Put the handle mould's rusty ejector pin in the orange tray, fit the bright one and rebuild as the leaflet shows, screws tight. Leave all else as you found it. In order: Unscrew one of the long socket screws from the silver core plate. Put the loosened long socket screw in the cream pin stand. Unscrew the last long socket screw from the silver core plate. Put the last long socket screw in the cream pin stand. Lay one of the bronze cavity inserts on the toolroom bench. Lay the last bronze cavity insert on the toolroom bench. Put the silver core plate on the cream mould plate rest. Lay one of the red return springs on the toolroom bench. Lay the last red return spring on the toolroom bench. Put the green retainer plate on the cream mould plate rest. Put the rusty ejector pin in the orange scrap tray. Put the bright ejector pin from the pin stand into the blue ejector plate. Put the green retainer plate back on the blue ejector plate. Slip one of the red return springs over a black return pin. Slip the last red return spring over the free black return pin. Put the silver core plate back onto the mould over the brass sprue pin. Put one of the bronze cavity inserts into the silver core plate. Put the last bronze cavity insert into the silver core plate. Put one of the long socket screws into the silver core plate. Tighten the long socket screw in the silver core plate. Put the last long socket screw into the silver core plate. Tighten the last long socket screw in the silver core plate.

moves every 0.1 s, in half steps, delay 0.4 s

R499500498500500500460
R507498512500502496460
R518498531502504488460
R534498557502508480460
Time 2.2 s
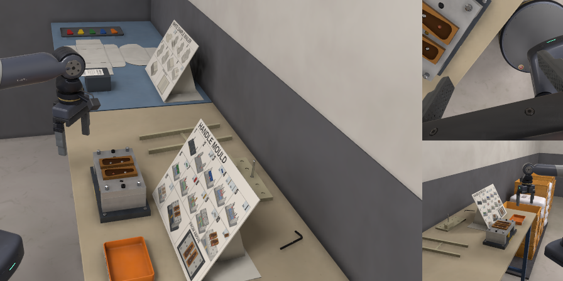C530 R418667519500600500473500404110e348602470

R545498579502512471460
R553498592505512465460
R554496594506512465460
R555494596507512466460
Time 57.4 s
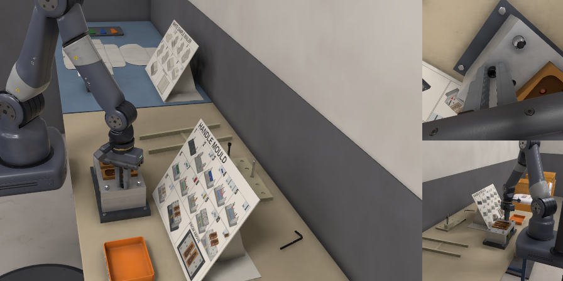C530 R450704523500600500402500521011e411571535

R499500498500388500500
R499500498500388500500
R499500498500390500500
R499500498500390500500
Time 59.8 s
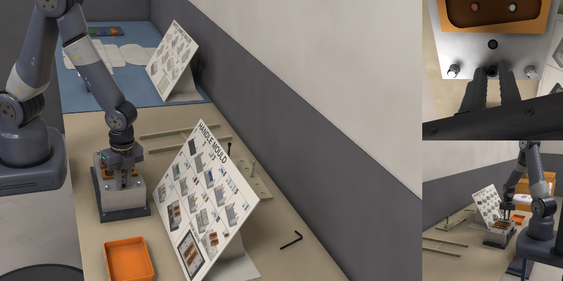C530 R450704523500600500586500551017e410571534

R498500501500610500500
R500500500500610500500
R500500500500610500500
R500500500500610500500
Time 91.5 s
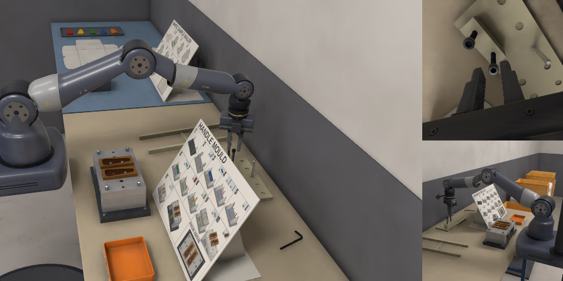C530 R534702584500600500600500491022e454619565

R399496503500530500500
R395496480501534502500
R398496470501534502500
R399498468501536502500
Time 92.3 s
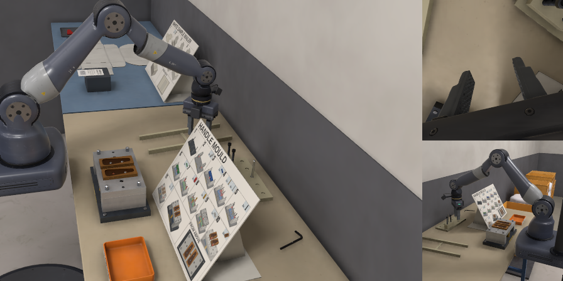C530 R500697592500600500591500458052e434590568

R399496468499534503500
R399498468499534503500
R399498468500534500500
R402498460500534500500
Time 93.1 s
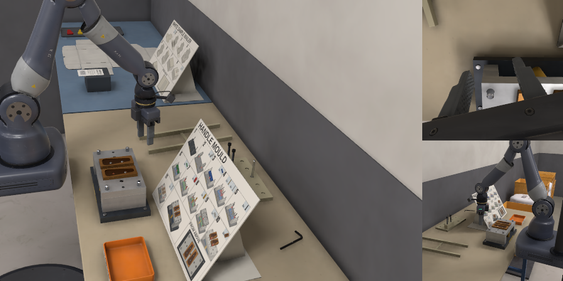C530 R456696579501600500557500418052e407569560

R486498438500510500500
R495500463500506500500
R499500483
hold
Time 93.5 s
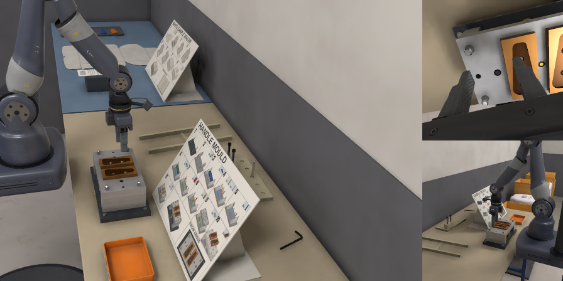C530 R440695562501600500536500407052e395564551

hold
hold
hold
R502500499
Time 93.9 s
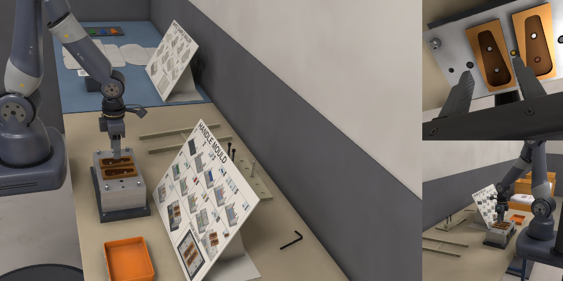C530 R439695555501600501532501405052e394564549

R504500500
hold
hold
hold
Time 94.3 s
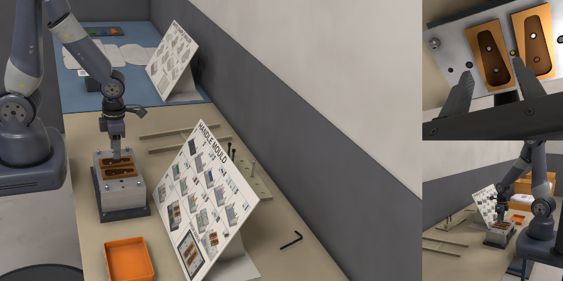C530 R439695555501600501533500405052e394564549

R499514498
R499528498
R497536499
R497536499498500501500
R499526498
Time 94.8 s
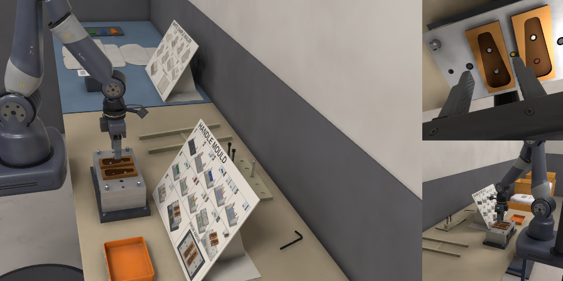C530 R439696555501600501533500405052e396564549

R500514500
hold
hold
R499500498500500500460
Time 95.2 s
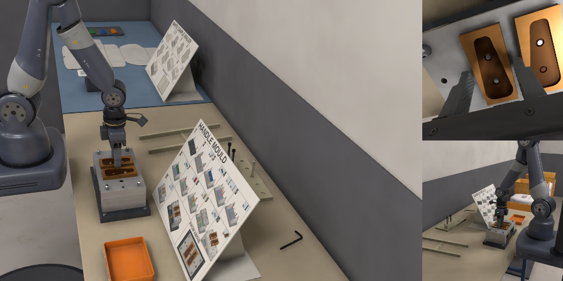C530 R439703555500600500533500406052e403567550

R499500498500500500460
R500500500500500500460
R499498498500500500490
R499498498500500500490
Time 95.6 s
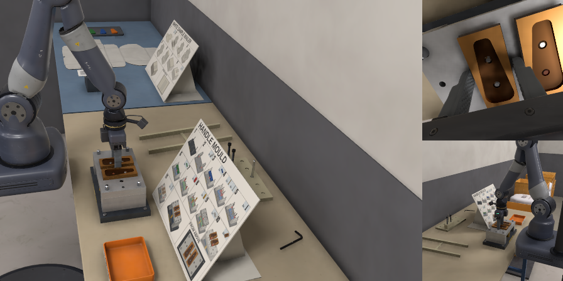C530 R439704555500600500533500405052e405568551

R499494498500500500490
R500488500
R500484500
R500484500
R499488498
R499488498
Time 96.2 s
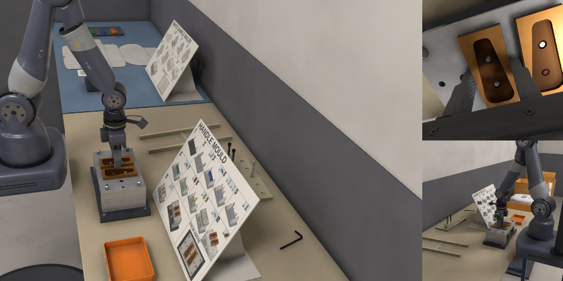C530 R439704555500600500533500405046e405567550

hold
hold
R500476500
R503456503
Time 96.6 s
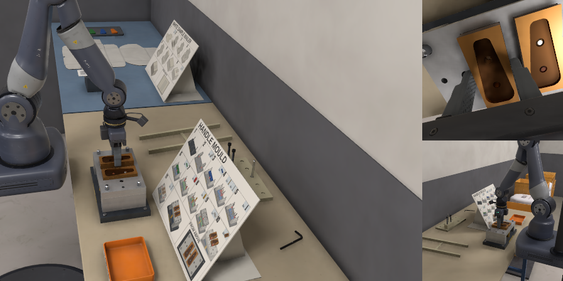C530 R439702555500600500533500405046e403567550

R519454518
R538466538
R558480558
R569490568502500499500
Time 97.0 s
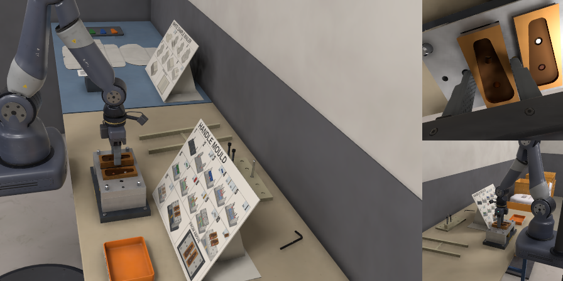C530 R439700555500600500533500405046e400566550

R576494574
R574498575
R573512573
R569532568
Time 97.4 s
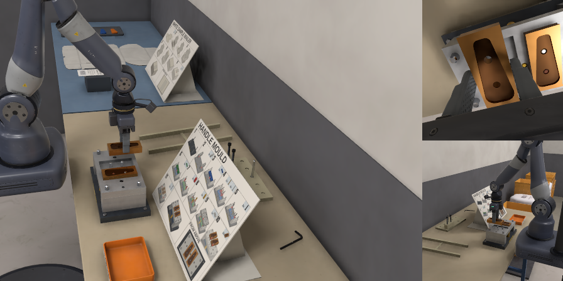C530 R447693563500600499533499405046e398565552

R559556560
R547574547
R542584541
R537584534
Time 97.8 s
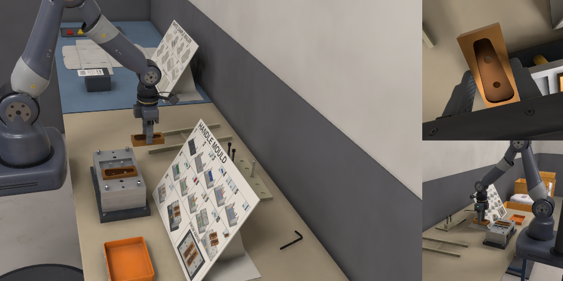C530 R465695581500600500533500405046e415574563

R526570524
R515552513
R504534505
R499518498
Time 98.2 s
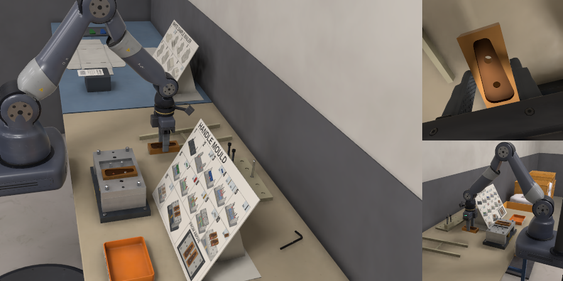C530 R474711591500600500533500405046e427584570

R498504496
hold
R499496498
hold
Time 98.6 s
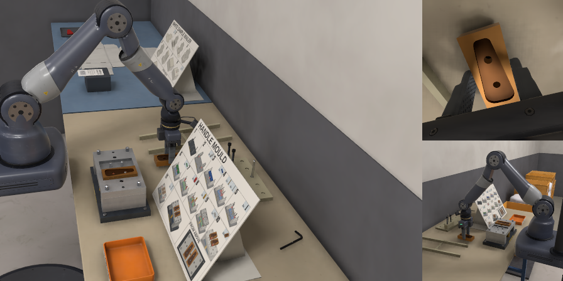C530 R478724595500600500533500405046e435594575

hold
R499498498
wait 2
R499504498502500499514
R499504498502500499507
hold
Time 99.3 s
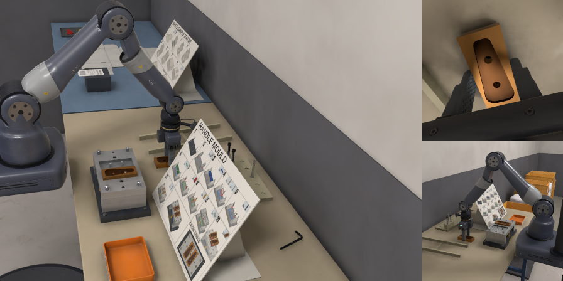C530 R478725595500600500533500405046e436595576

R497498499
R497486499
R497468499
R489450485
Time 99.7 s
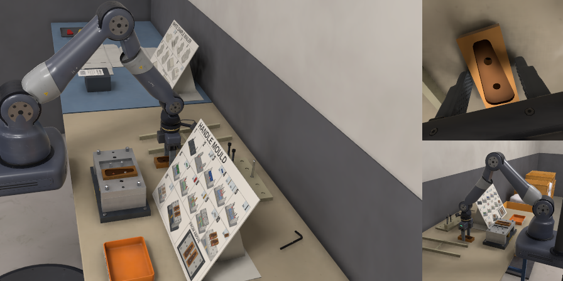C530 R478726595500600500533500405053e436595575

R478440464
R465436443
R455436432
R452440425
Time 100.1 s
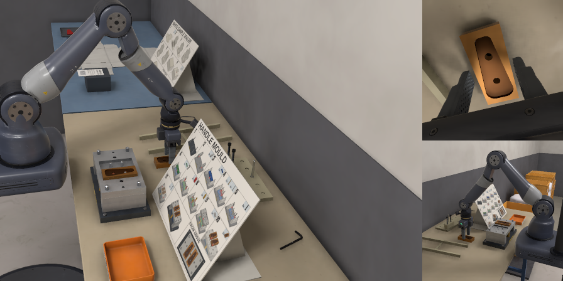C530 R478721595501600501533500405053e435593575

R451442423
R451446421
R450456419
R446470415
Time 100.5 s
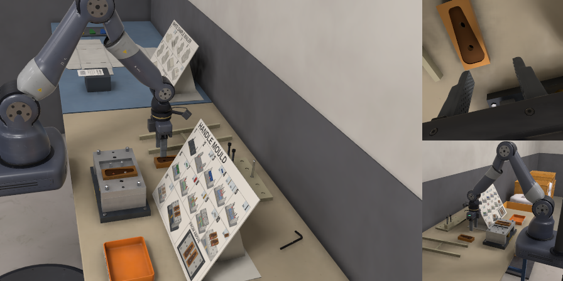C530 R470708583501600501533501405053e425581566

R445484413
R444492411
R444498411
R452500425
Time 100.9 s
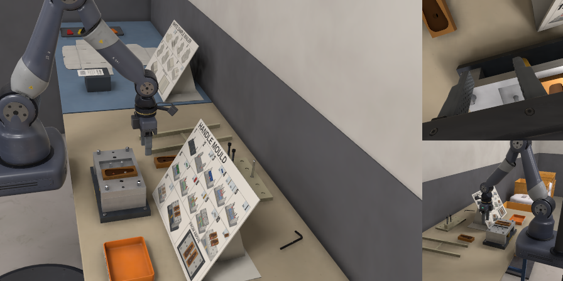C530 R460697565501600501533501405053e411571555

R465500445
R481500467
R492500486
R498500496498500501500
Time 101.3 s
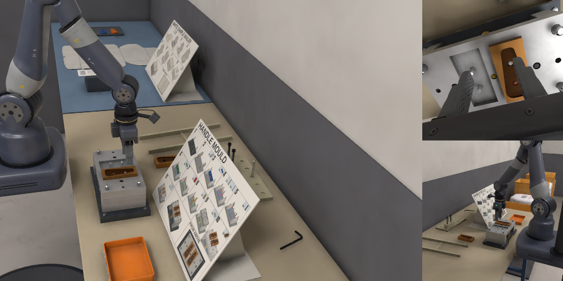C530 R448695546501600501533501405053e401566547

hold
hold
R500514500
R500528500
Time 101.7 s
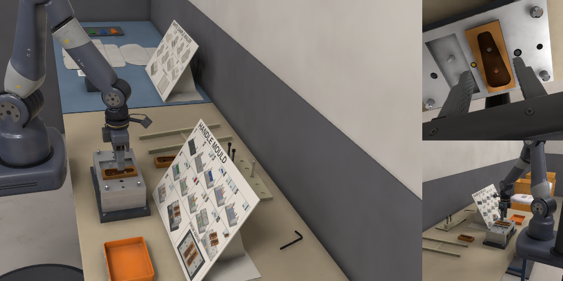C530 R444695540501600501533501405053e398565544

R500534500
R499534498
R499526498
R500514500
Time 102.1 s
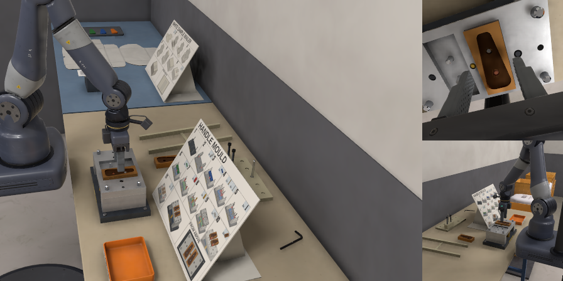C530 R444698540500600500533500405053e399565544

R500506500
hold
hold
R500498500498500501460
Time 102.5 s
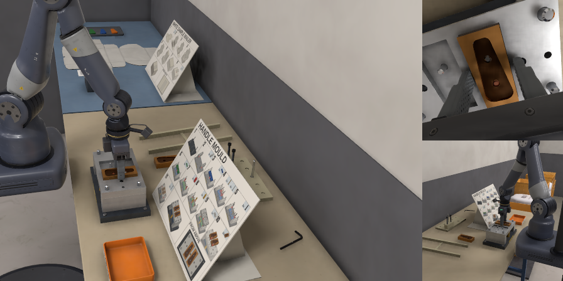C530 R444704540500600500533500405053e407568543

R500498500498500501460
R500498500500500500460
R499500498502500499490
R499498498500500500490
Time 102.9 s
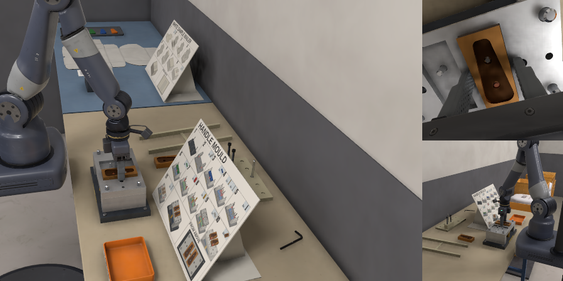C530 R444704540500600500532500405053e408569543

R499494498500500500490
R500488500
R500484500
R500484500
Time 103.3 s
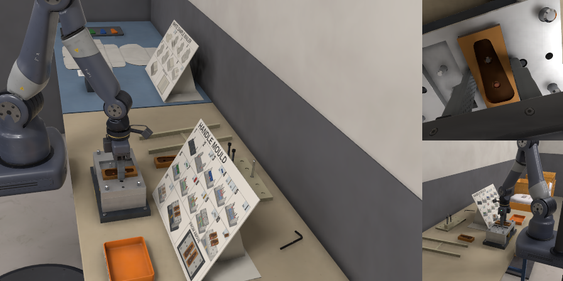C530 R444704540500600500532500405046e408569543

R499488498
R499488498
hold
hold
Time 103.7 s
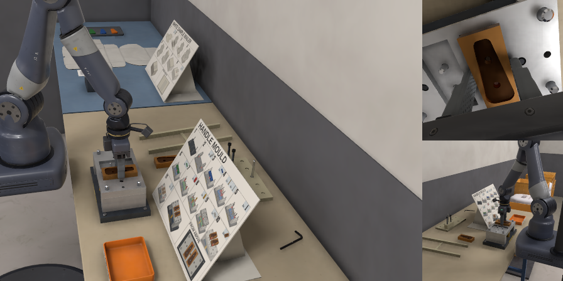C530 R444703540500600500532500405046e407568543

hold
hold
R498496501
hold
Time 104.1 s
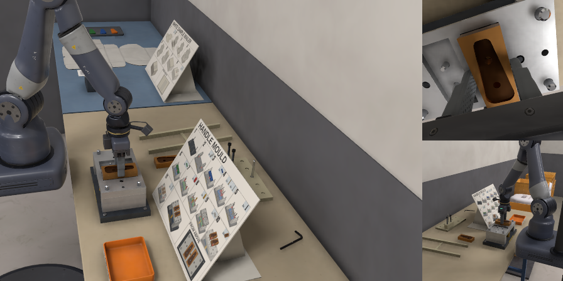C530 R444701540500600500532500405046e405567543

R497496499
R497496499
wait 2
R500476500
R497458503
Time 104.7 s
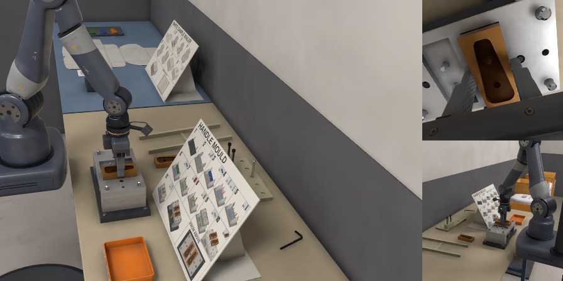C530 R444702540500600500532500405046e405567543

R492456521
R483466542
R477476567
R470488583
R468494592
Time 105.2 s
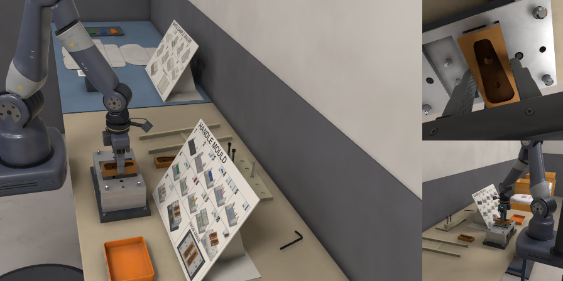C530 R444697540500600500532500405046e400566544

R467496595
R469496594
R467498595
R467508595
